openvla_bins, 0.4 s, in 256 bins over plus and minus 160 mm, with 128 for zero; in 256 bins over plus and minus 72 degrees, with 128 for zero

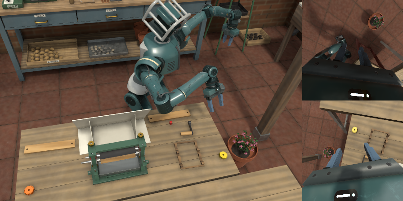R 359 35 1491, 25 90 37, -79 41 -46, 69. L 520 -400 1868, -5 68 73, 56 62 -54, 38. Base. Camera 1372, 5 -69 -73

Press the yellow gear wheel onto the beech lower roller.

152 202 160 124 142 139 159 128 128 128 128 128 128 88 128 128 128
